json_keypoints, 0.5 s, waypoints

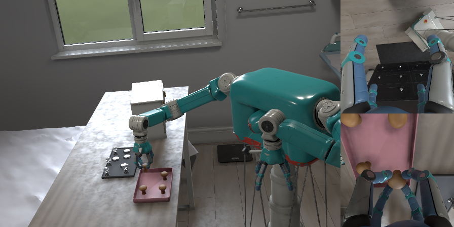R 519 -387 86, 0 -1 -100, 9 -100 1, 28, tips 0 -21 122, 20 0 122, 0 20 123, -21 0 122. L 377 253 249, 0 1 -100, 0 -100 -1, 126, tips 0 73 123, 73 0 123, 0 -73 123, -73 0 123. Base. Camera 1284 1073 1065, -49 -77 -41, -81 58 -11
{"right": {"points": [519.1, -385.8, 205.7, 517.1, -362.8, 85.5, 521.5, -410.4, 85.9], "thumb": [0.0, -21.1, 122.3], "index": [20.3, 0.0, 122.0], "middle": [0.0, 20.1, 122.5], "ring": [-21.1, 0.0, 122.3]}, "left": {"points": [377.3, 251.3, 369.4, 376.8, 180.0, 248.3, 377.0, 326.0, 250.4], "thumb": [0.0, 72.7, 123.1], "index": [72.8, 0.0, 123.1], "middle": [0.0, -72.8, 123.1], "ring": [-72.8, 0.0, 123.1]}, "base": [0.0, 0.0, 0.000]}

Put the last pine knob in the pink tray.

{"right": {"points": [523.8, -384.7, 180.9, 522.7, -369.4, 60.9, 525.7, -401.5, 61.0], "thumb": [0.0, -15.9, 120.3], "index": [13.0, -1.0, 119.0], "middle": [1.0, 10.8, 118.5], "ring": [-12.9, -1.0, 119.1]}, "left": {"points": [377.0, 251.0, 369.5, 376.4, 179.7, 248.4, 376.6, 325.8, 250.6]}, "base": [-0.1, 0.0, 0.000]}
